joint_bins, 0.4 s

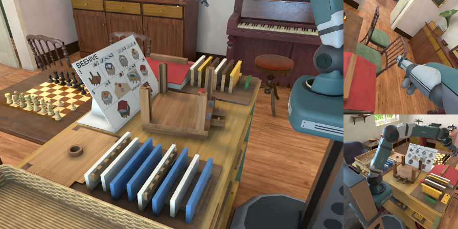R joints 34 21 81 41 0, 586 -336 374, 0 0 -100, 83 -56 0, 0, tips 64 96 80, 23 81 105, 5 84 111. Torso joints 634. Base. Camera 192 964 611, 35 -77 -53, -91 -42 0

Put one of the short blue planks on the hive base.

116 111 156 125 94 0 128 128 128 127 117 122 128 116 121 128 128 128 128
